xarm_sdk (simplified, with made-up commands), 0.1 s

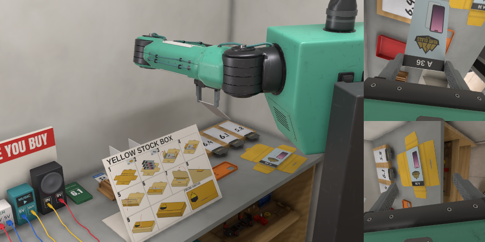R 468 -226 161, 67 9 -74, -61 -51 -61, 110. L 673 171 292, 2 -2 -100, -81 -59 -1, 81. Base. Camera -931 629 926, 90 -19 -40, -21 -98 -1
right.set_servo_cartesian([468.1, -225.7, 161.0, -140.7, -16.8, -63.1])
right.set_gripper_position(850)
left.set_servo_cartesian([673.5, 171.0, 291.8, -179.6, -1.8, -54.1])
left.set_gripper_position(629)
base.move(0.0, 0.0, 0.0)

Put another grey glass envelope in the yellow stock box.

right.set_servo_cartesian([468.3, -225.8, 161.4, -140.7, -16.8, -63.1])
left.set_servo_cartesian([672.0, 125.2, 263.4, -179.8, -7.5, -53.6])
left.set_gripper_position(611)
base.move(0.0, -0.1, 0.0)
